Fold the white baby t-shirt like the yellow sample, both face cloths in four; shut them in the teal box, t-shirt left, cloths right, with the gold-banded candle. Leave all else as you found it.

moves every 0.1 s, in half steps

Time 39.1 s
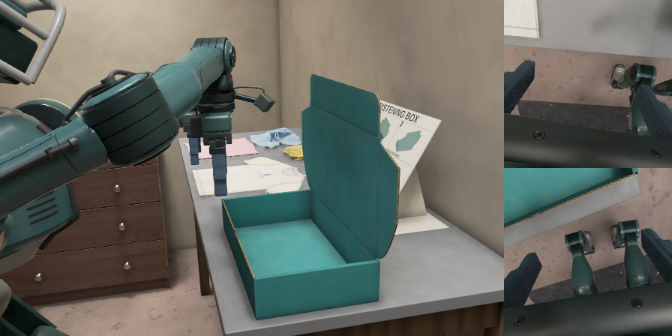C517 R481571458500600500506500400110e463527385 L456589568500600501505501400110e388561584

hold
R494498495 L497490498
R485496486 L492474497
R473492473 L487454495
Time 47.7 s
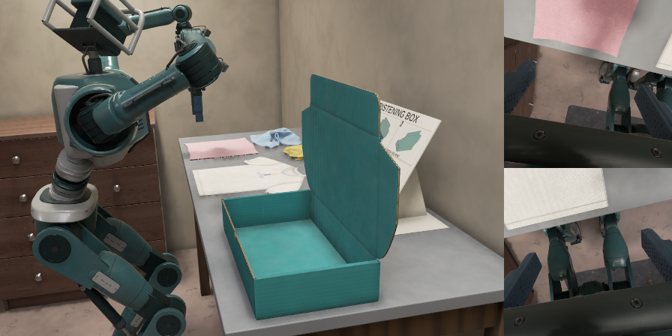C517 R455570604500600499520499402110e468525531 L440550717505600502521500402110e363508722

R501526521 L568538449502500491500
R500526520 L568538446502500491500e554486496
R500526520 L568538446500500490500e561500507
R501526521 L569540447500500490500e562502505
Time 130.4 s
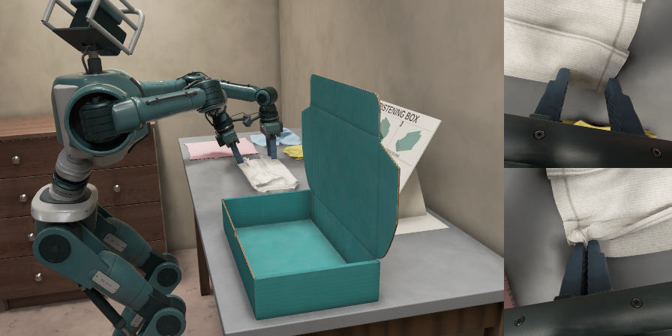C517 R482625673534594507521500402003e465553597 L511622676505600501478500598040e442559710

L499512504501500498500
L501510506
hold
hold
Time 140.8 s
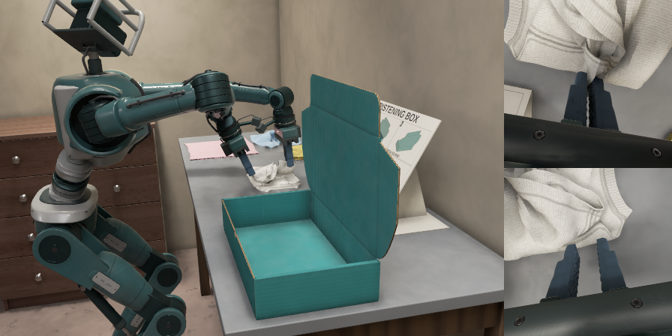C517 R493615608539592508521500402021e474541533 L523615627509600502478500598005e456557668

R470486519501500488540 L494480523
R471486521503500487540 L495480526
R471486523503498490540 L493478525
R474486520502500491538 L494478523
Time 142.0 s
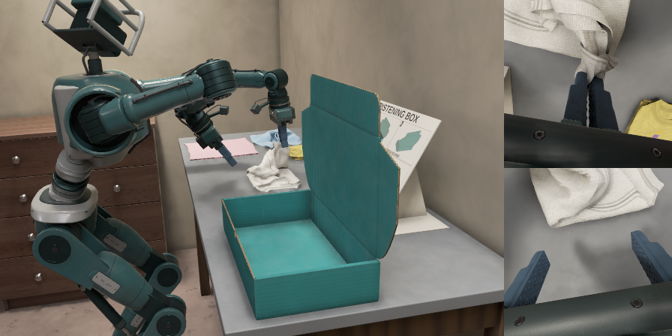C517 R477607621556582513521500402090e475536550 L520603640509600502478500598005e454551682

R500500500
hold
hold
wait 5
L499500502
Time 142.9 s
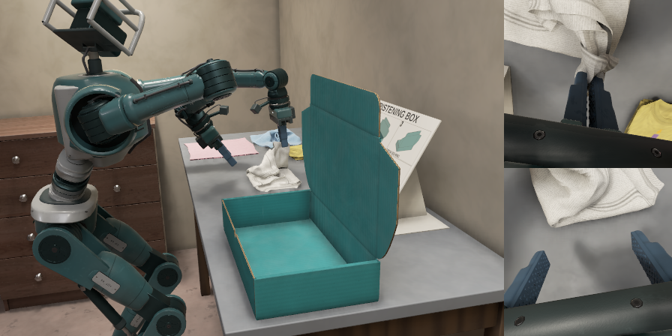C517 R477607621556582513522500402090e475536550 L520603640509600502478500598005e454551682

R499500504 L498494509
R497498510499500502500 L496488518
R494496518 L495482529e493484525
R493496522499500504500 L493482535
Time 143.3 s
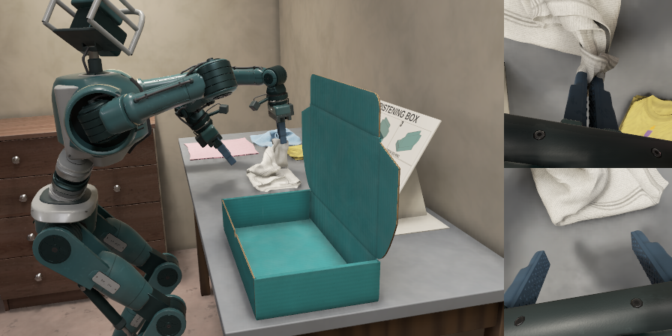C517 R476607624556582512521500402090e475536552 L519600644509600502478500598005e453550685

R493496525 L492488539
R493496525499500504500 L490498538
R492496527 L492508539
R491496524499500504500 L492516539
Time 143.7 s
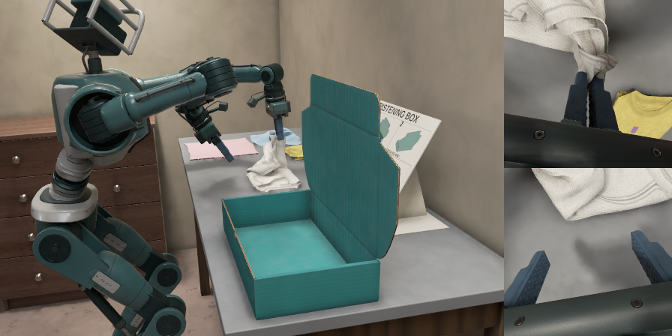C517 R475606628553584512521500402090e475536557 L517600651509600502478500598005e450549692

R491496524 L493524538
R493494525499500504500 L494528536
R493496525 L494528533
R493496525499500504500 L493528535
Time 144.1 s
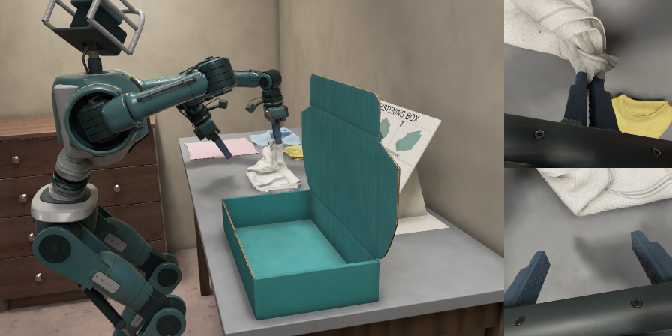C517 R473605634551585511521500402090e475536562 L515606660509600502478500598005e448552698

R491496524 L494528533
R493494525500500503500 L494528531
R494496521499500502500 L496524525e492506517
R496498515499500502500 L495518519e492498514
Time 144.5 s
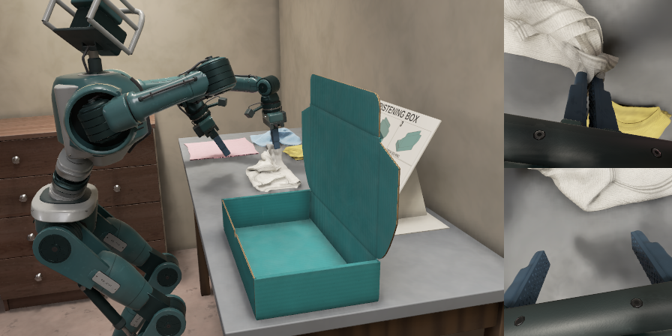C517 R472604639549586510521499402090e474536566 L514611666509600502478500598005e446554703

L498508509e494498508
L499504502
R500498500
hold
L499500502
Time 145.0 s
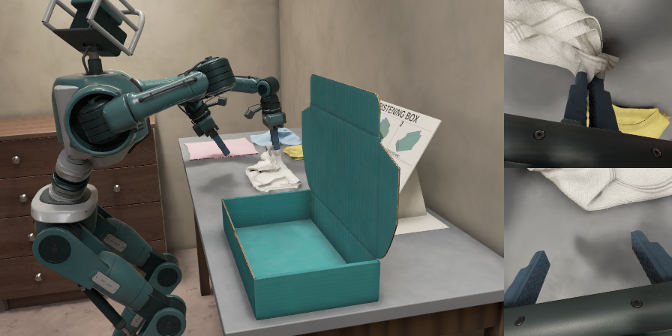C517 R471604639549587510521500402090e474536567 L514612666509600502478500598005e445554704

R504500501500500503500 L498502506497502500500
R509500502 L496506512493502499500
R515500504500500503500 L495512519487500497500
R518502506498500503500 L494516523481500498500
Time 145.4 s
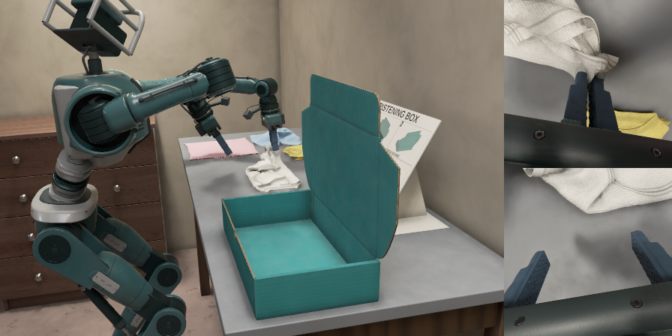C517 R474604640547587510521500402090e474536566 L513614669510599496479506597005e443556707

R521500506499500504500 L493518525478500498500
R521500506 L493518522478502498500
R521500506500500503500 L494518521480502497500
R521500506499500504500 L494520518481500498500
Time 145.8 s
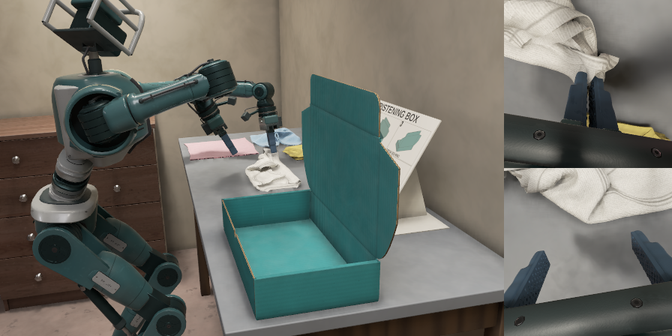C517 R478604641545589510521500402090e475538566 L512617674512597481480521596005e438561715

R521500506499500504500 L496520518480500497500
R521500506499500504500 L496520515478500498500
R518500506499500504500 L496520515478500498500
R519500505499500504500 L497522513480502497500
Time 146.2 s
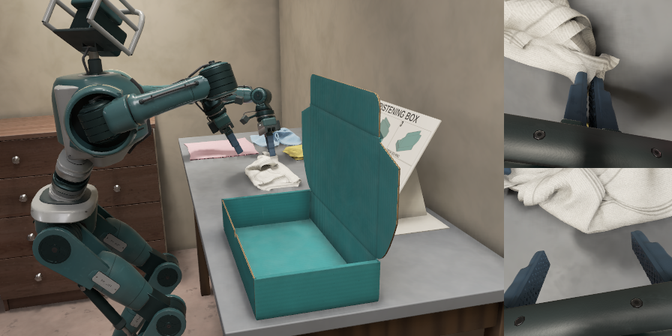C517 R481604642542590509521500402090e475539565 L511621676513594469480534592005e434566719

R516500505 L497518510484502498500
R512500504 L498514509488500499500
R506500502
L500504500
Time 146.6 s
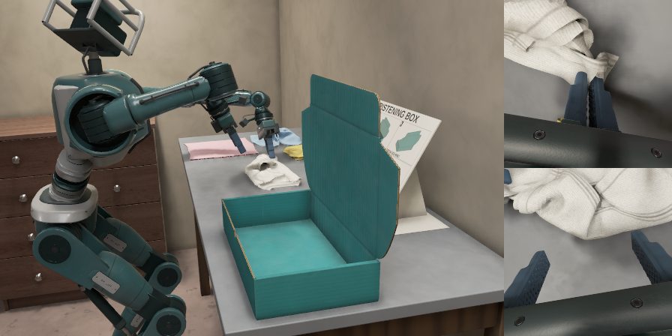C517 R484604643541591509521500402090e475539565 L510624678514591460481542589005e431569721

hold
hold
hold
R515500507500500503462 L498502499497500500500
R532502515499500504500
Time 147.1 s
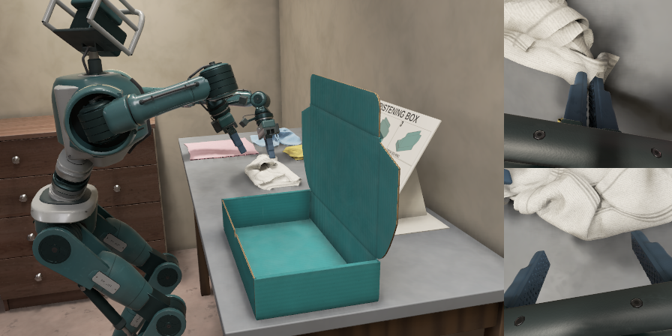C517 R484604643541591509522500402090e475540565 L510624678514591461481542589005e431569721

R547504524498500506500 L500502500496500499500
R556508529499500507500 L500500500494500498500
R559510528499500507500 L500500500493500499500
R557512527499500507500 L500502500493500499500
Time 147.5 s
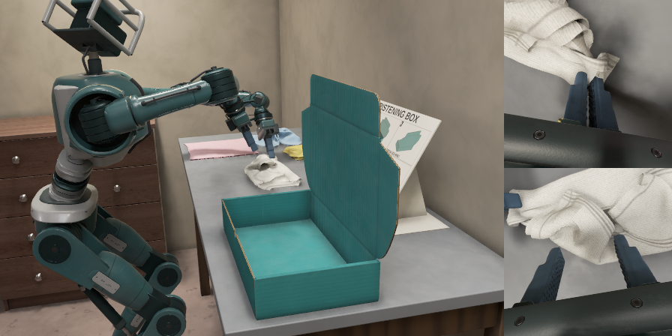C517 R496605649536593508521500402052e475543570 L510624678515589457481545587005e430570722

R549514525499498507500 L500502500493500499500
R546516523499498507500 L500502500493500499500
R539518518499500507500 L500500500494500498500
R534520514499500507500 L500500500494500498500
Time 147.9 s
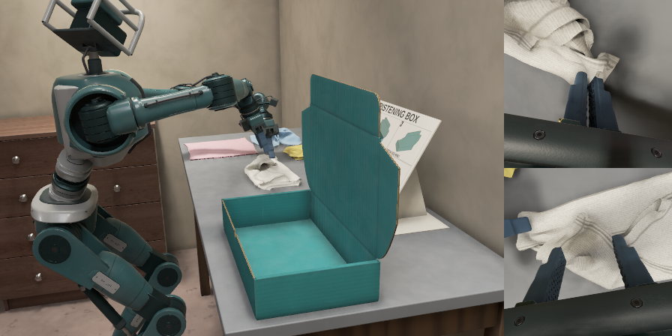C517 R505608654531595507522500402052e474548576 L510624678516587453482550585005e429571722

R526524513498500506500 L500502500493500499500
R523530510498500506500 L500502500493500499500
R517542508499500504500 L500502500493500499500
R515552504499500504500 L500502500494500498500
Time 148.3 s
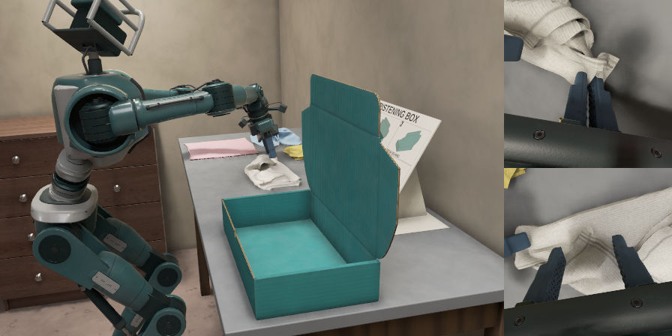C517 R510615656526596506522500402052e473553581 L510624678517584449482554582005e429573723

R509550505 L500502500496500499500
R506538502500500503500 L500502500496500499500
R502520501
hold
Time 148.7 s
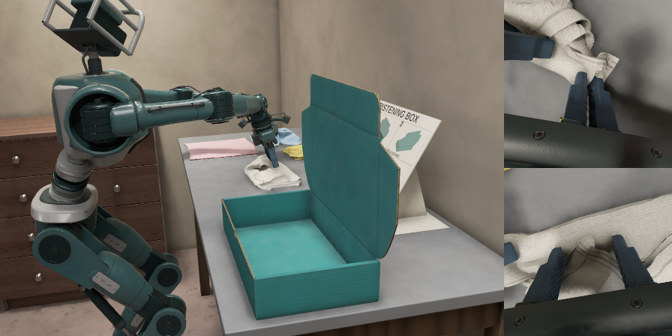C517 R511623657524597506522501402052e473558583 L510623678517583446482556581005e428573723

hold
hold
R500502500
hold
hold
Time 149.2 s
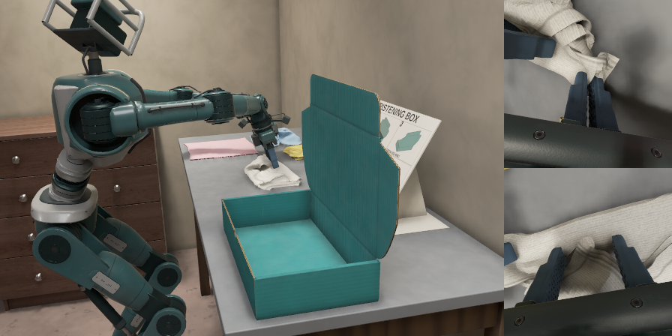C517 R511623657524597506522501402052e473559583 L510623678517583446482556581005e428573723

hold
hold
R502502501500500500490
R502502501500500500490
R500500500500500500490
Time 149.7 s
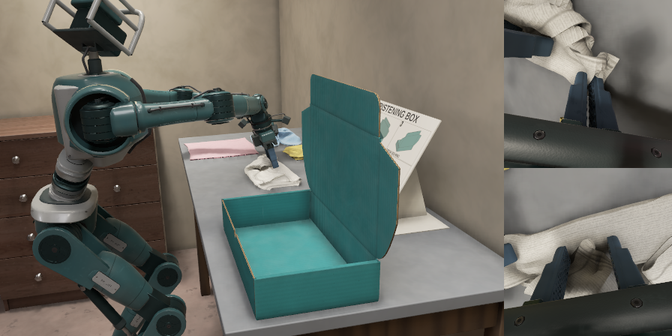C517 R511623657524597506522501402042e473559583 L510623678517583446482556581005e428573723

R500500500500500500490
R501500498498500499490
R500500500500500500490
R500500500500500500490
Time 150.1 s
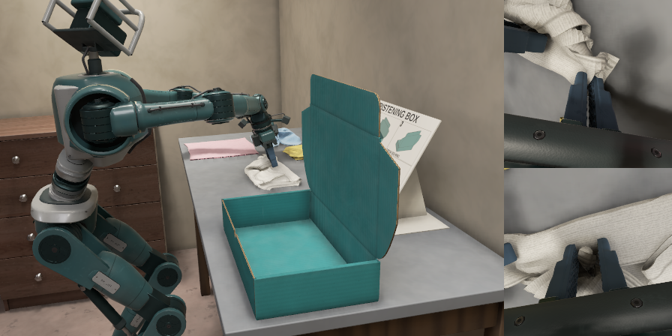C517 R511623657525597506522501402020e473559583 L510623678517583446482556581005e428573723

R500500500500500500490
R500502500500500500490
R500500500500500500494
R500500500500500500495 L501502498
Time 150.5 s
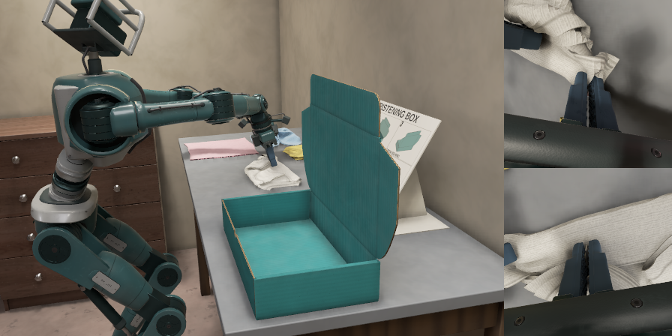C517 R511623657525597506522500402004e473559583 L510623678517583446482556581005e428573723

R500500500
hold
hold
R500502500500500500490
hold
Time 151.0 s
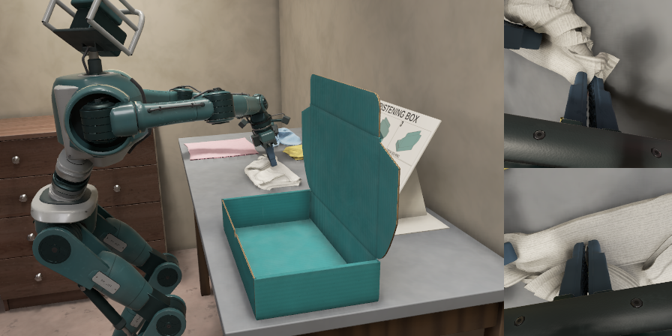C517 R511623657525597506522501402004e473559583 L510623678517583446482556581005e428573723

hold
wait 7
R499490502
R496478505498498499500
R492468507497494498500
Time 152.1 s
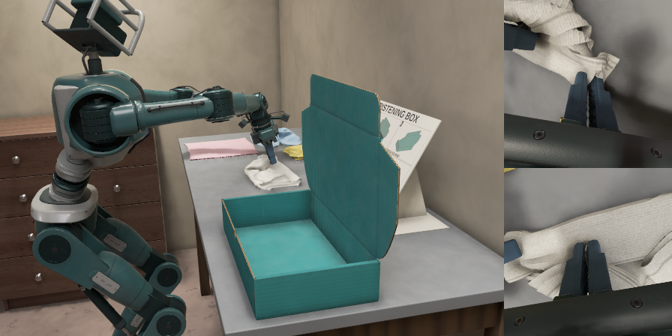C517 R511621657525597506523500403004e473557583 L510623678517583446482556581005e428573723

R486464512498492496500
R482462516499490494500
R478462518501488496500
R473466522501486498500
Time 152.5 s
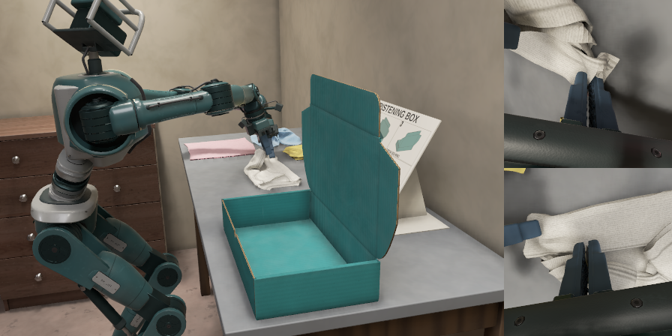C517 R507613660528596508531499405004e472553584 L510623678517583446482556581005e428573723

R469470524504486498500
R463478527502486497500
R463486527502486497500
R462494526501484498500
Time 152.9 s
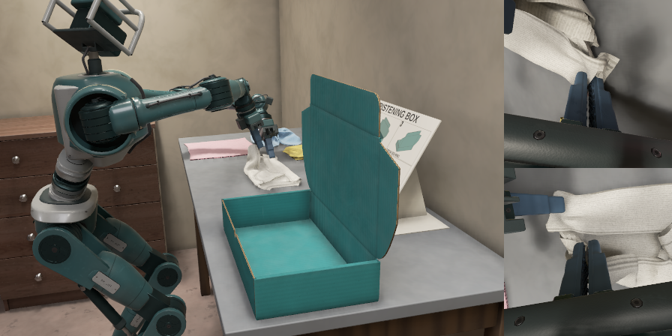C517 R499609666529595513540500408004e471550585 L510623678517583446482556581005e428573723

R462498526501482498500
R459502526501482498500
R456504527501482498500
R457504525501482498500
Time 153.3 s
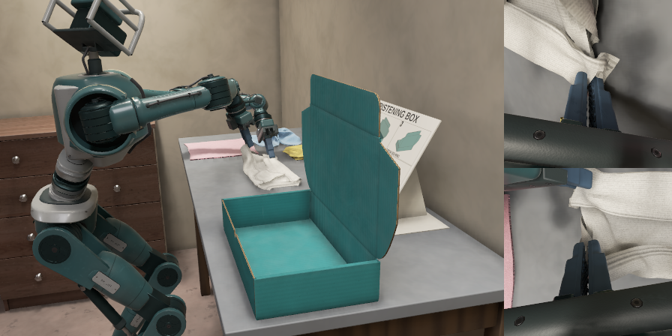C517 R490609671528595517551500414003e471549586 L510623678517583446482556581005e428573723

R459504524501482498500
R460508522498484499500
R460510519498486499500
R461516518500488500500
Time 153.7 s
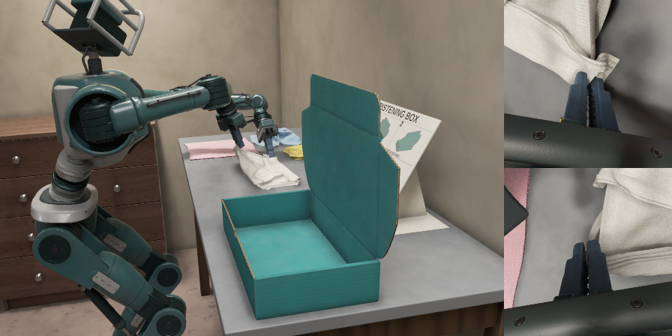C517 R482610675527594520560499420003e469550589 L510623678517583446482556581005e428573723

R462522516501488498500
R460528515501490498500 L500502500
R463532512500490500500
R470528509500492500500
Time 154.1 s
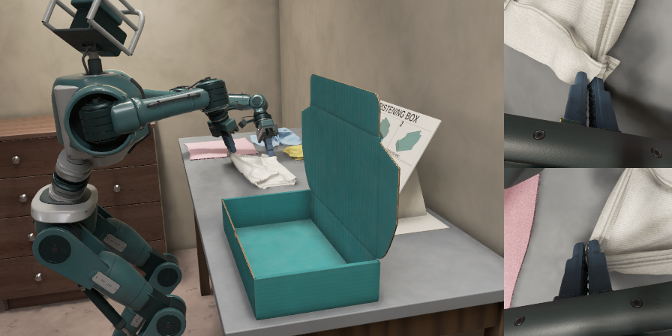C517 R475616678527594522566499425004e468552591 L510623678517583446482556581005e428573723

R477520507500494500500
R485510503
R492504501
hold
hold
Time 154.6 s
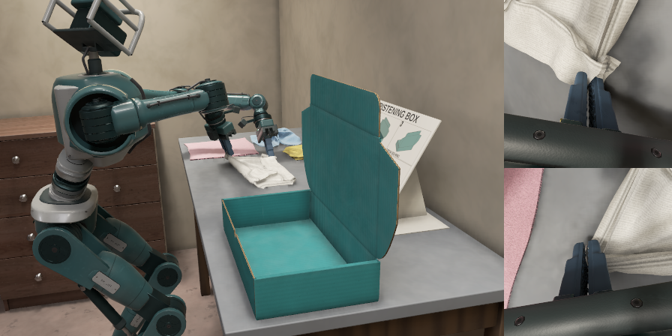C517 R473618678528593523567498426004e468553592 L510623678517583446482556581005e428573723

R499498502 L503500502
R503494502 Le499490502
R508492503500500500500 L503498505
R512492504501500498500 L504498508
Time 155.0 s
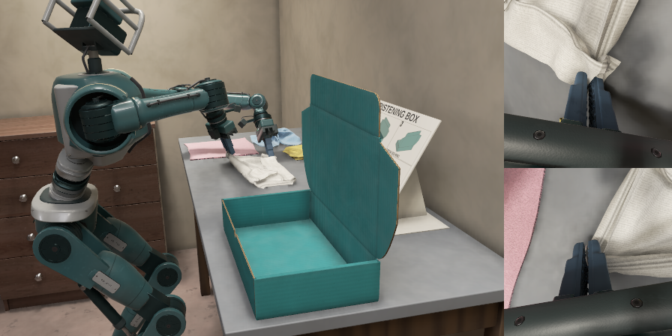C517 R474617679528593523567498426004e468552593 L510623678516583446482556581005e428572723

R513494505500500497500 L504498508
R516496505 L502496507
R516502505498500499500 L501496508
R518508504497500498500 L501498508
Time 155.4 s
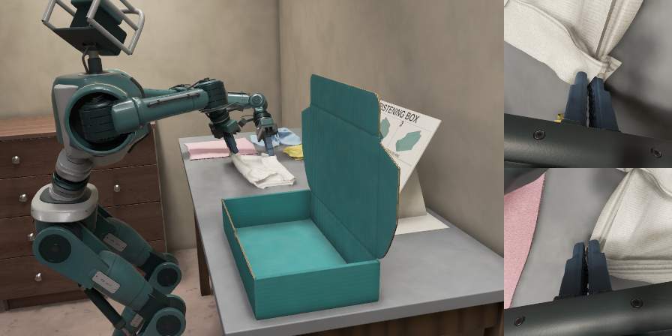C517 R478617680529593522567496426003e467552593 L510623680517583446482556581005e428572724

R515512504 L499500507
R515512504497500498500 L499500507
R516512502497500498500 L499500507
R516512502497500495500 L498502506
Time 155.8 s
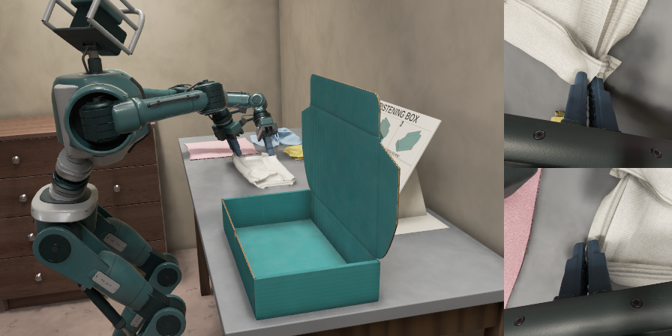C517 R481620681531593520567493426003e466554595 L510623681517583446482556581005e427572724

R513514503497500495500 L498502506
R510514503 L498502506
R509512502497500498500 L499502507
R507510501 L499502504
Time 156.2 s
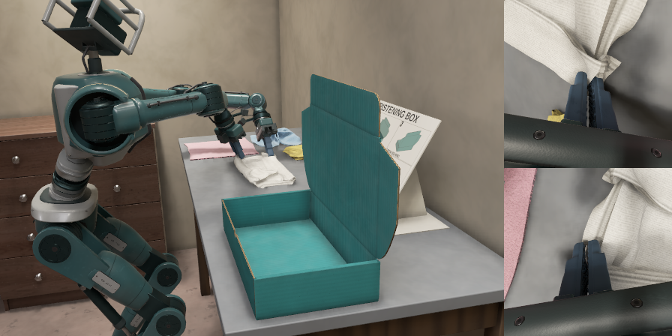C517 R483622681533593518567490426003e465556597 L510623683517583446482556581005e427572724

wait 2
R500500500
hold
R500500500500500500521
hold
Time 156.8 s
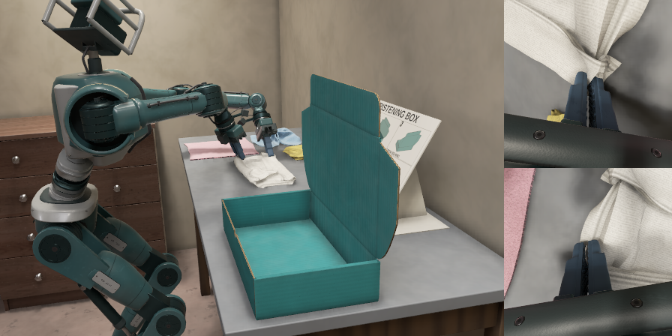C517 R483623681533593518567490426006e465556598 L510623683517583446482556581005e427572724

hold
hold
hold
hold
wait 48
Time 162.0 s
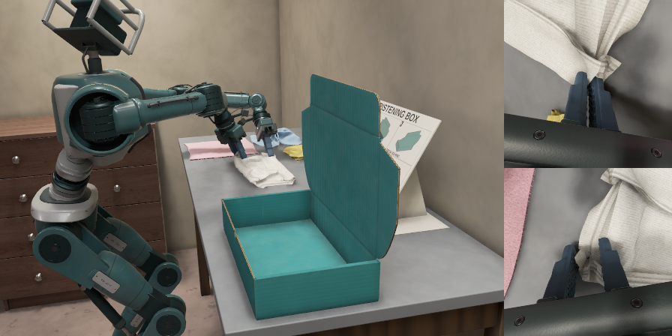C517 R483623681533593518567490426024e465556598 L510623683517583446482556581005e427572724

R500482500
R500464500500502500500
R498460499500510503500
R497468498501516506500
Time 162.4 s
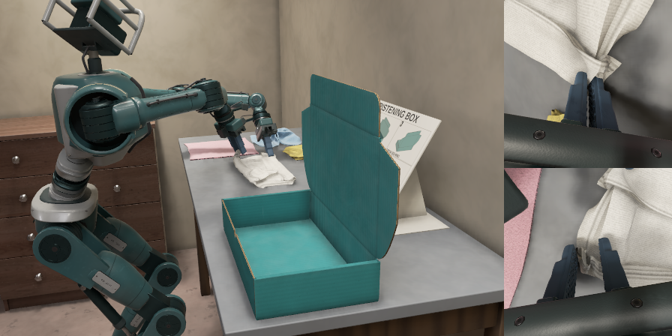C517 R483617681533593517564491423024e465553597 L510623683517583446482556581005e427572724

R498482499499514504500
hold
hold
hold
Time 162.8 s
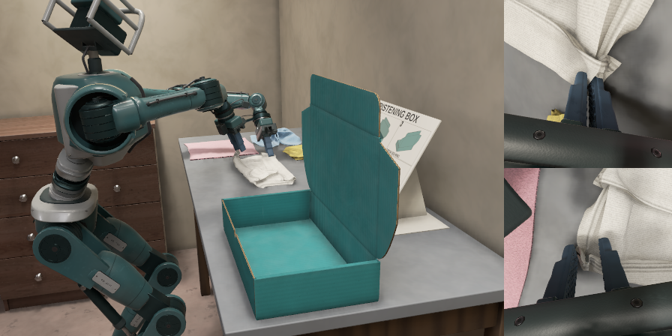C517 R483615681532593515560491421024e464552598 L510623683517583446482556581005e427572724

R497492498502510504522
R494484495502522507500
R488482493501528508500
R483486492501528508500
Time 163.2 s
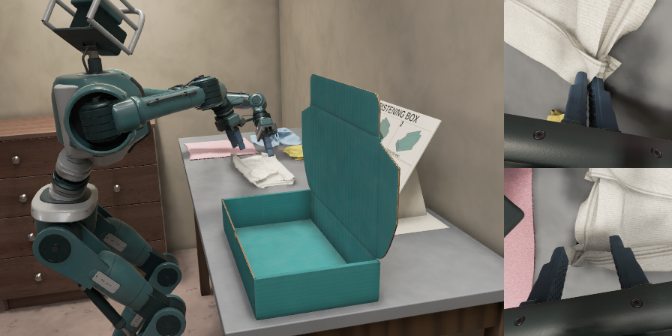C517 R481612680530595511548495413046e463551599 L510623683517583446482556581005e427572724

R481490492501528508500
R479494491501528508500
R479498491499522507500
R485498493501516506500
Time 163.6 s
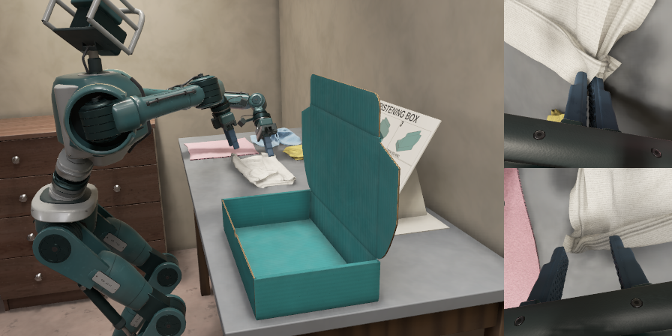C517 R477611678526596506532497405046e463550599 L510623683517583446482556581005e427572724

R490500497
hold
hold
hold
R501506498499502502500
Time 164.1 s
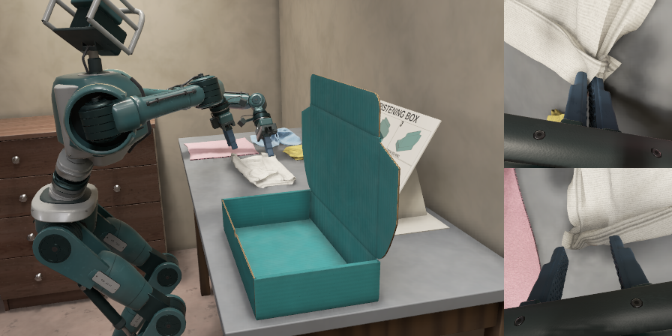C517 R476611678525597506530498405046e463550599 L510623683517583446482556581005e427572724

R500514497500504503500
R498522496499506504500
R499526494501508506500
R498528496501510506500
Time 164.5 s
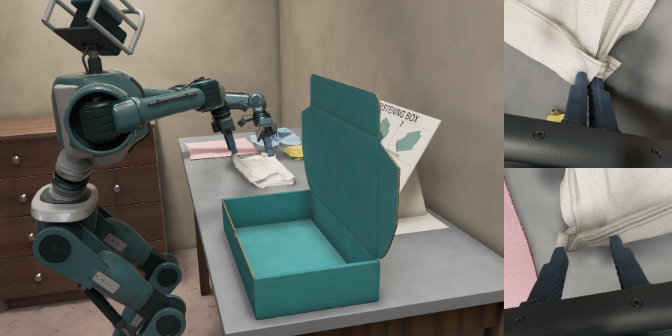C517 R476616677522597505525499403046e463552599 L510623683517583446482556581005e427572724

R500526497501508506500
R504524501499506504500
R512520501
R516520502
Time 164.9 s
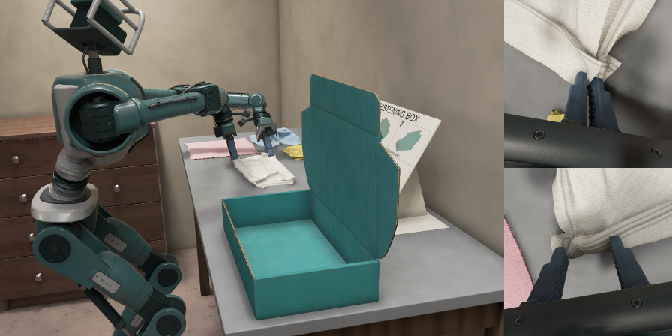C517 R477620677520598504522499402046e463556600 L510623683517583446482556581005e427572724

R520518503
R518516504
R513512503
R507506501
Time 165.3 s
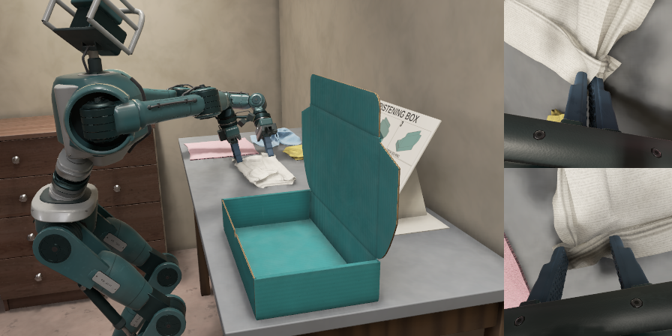C517 R480623677520598504522499402046e462558601 L510623683517583446482556581005e427572724

hold
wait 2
R502502501
R502506501
R502508501
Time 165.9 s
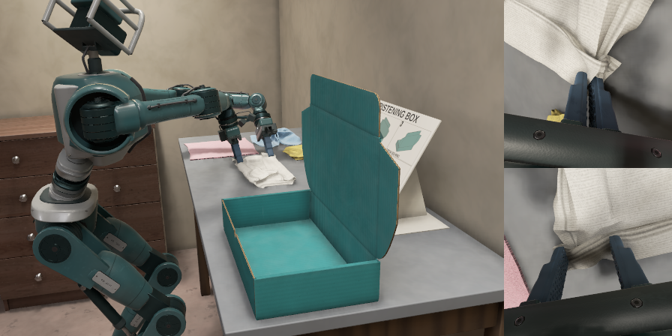C517 R481624677520598504522499402046e462558601 L510623683517583446482556581005e427572724

R502510501
R502510501
R502510501
hold
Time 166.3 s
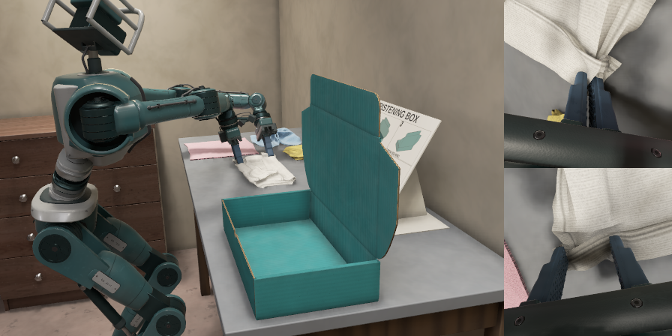C517 R481625678520598503522499402047e462559602 L509623683517583446482556581005e427572724

hold
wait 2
R500510500502500501490
R500510500502500501490
R502510501502500501490
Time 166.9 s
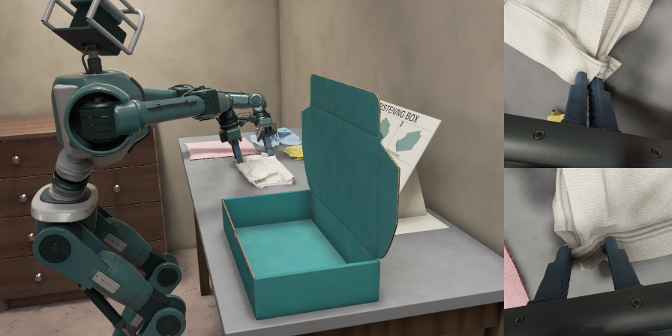C517 R481625677520598504522499402037e462559601 L509623683517583446482556581005e427572724

R500510500500500500490
R500510500500500500490
R499510502500500500490
R499510502502500501490
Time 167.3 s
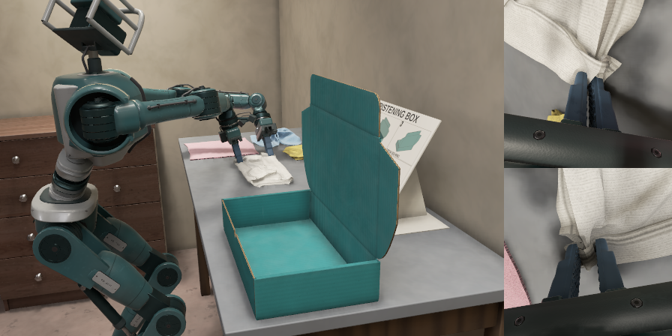C517 R481625677521598504521499402016e462559602 L509623683517583446482556581005e427572724

R499510502502500501491
R499510502502500501492
R499510502500500500495
R500510500500500500495
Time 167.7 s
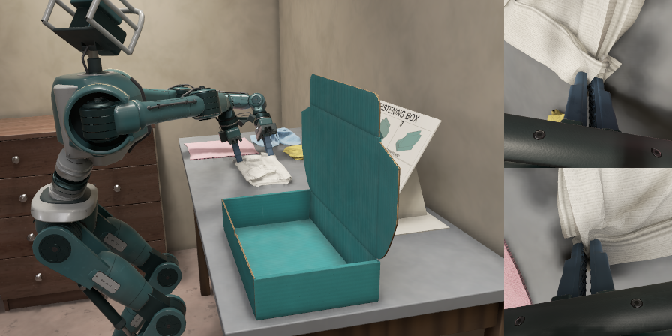C517 R481625678521598504521500402007e462559601 L509623683517583446482556581005e427572724

hold
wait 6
R498498496 L502496497
R499486492499500502500 L502490491502500501500
R501480486 L502484484
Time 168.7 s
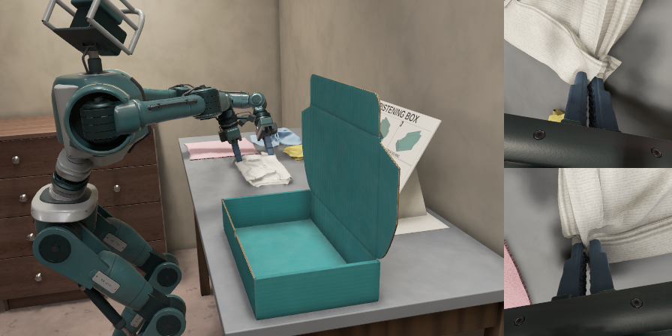C517 R481624677521598504521499402006e463558601 L510623682517583446482556581005e427572724

R503476480498500499500 L503480480
R506476477497500498500 L506476477502500501500
R506476477496500499500 L505474474503500500500
R504474475496500499500 L504474472503500500500
